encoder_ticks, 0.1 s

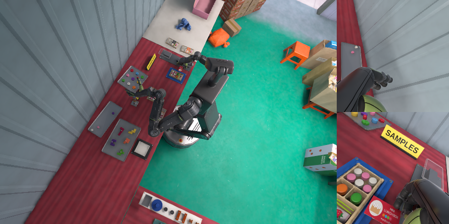R joints -18 32 9 124 48 -69 -1, 346 -270 27, -6 19 -98, 96 27 -1, 18, tips 17 23 106, 17 68 108, 6 43 72, -10 40 65, -21 39 58. L joints 39 52 -5 139 29 -104 149, 478 325 424, 93 -33 -18, -23 -88 42, 96, tips 15 12 123, 21 -106 124, 4 -106 125, -13 -107 122, -28 -104 102. Torso joints 457. Base. Camera 52 843 1761, 7 -35 -93, -82 -55 14
1844,2417,2154,3456,2589,1258,2035,18,17,23,106,17,68,108,6,43,72,-10,40,65,-21,39,58,2487,2640,1986,3633,2375,865,3745,96,15,12,123,21,-106,124,4,-106,125,-13,-107,122,-28,-104,102,457,0,0,2048

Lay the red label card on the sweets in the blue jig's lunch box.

1818,2355,2118,3517,2459,1276,2095,17,17,23,106,17,68,107,6,43,72,-10,40,65,-21,39,59,2487,2640,1986,3633,2375,865,3745,96,15,12,123,21,-106,124,4,-106,125,-13,-107,122,-28,-104,102,457,0,0,2048
